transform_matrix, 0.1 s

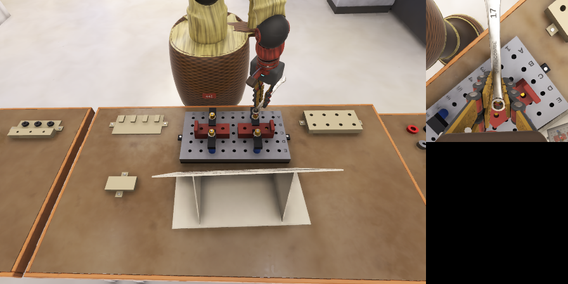R 356 204 129, -12 6 -99, 60 80 -2, 15. Base. Camera 958 61 709, -59 -4 -81, -2 100 -4
matrix: -0.793 0.597 -0.118 0.356 0.595 0.802 0.058 0.204 0.129 -0.024 -0.991 0.129; gripper: 0.015
base: 0.000 0.000 0.000

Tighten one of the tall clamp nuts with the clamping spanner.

matrix: -0.793 0.597 -0.120 0.358 0.595 0.802 0.059 0.204 0.132 -0.025 -0.991 0.123; gripper: 0.000
